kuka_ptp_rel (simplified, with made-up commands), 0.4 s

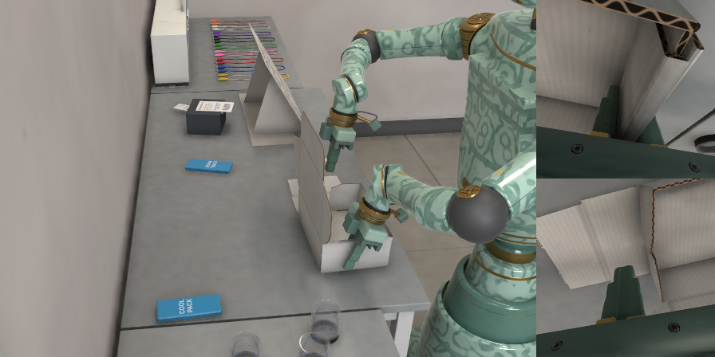R joints 78 43 -85 116 95 -99 100, 451 -153 110, 18 6 -98, -7 100 5, 0. L joints 81 32 -106 110 71 -87 120, 464 124 27, 36 3 -93, -8 100 0, 16. Torso joints 327. Base. Camera 759 1128 856, -10 -85 -51, -99 11 1

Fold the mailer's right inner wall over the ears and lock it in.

R: PTP_REL {A1 0.01, A2 9.75, A3 3.20, A4 -9.99, A5 13.93, A6 -0.18, A7 -20.33}
L: PTP_REL {A1 -0.02, A2 -0.02, A3 -0.03, A4 0.04, A5 0.04, A6 -0.10, A7 0.24}
L: GRIP(0.4)
